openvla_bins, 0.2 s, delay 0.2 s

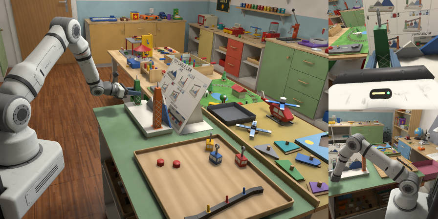R -150 -96 1482, 87 7 48, 41 41 -81, 31. Base. Camera 668, 4 -90 -43

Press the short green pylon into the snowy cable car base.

128 133 130 128 128 128 0 128 128 128
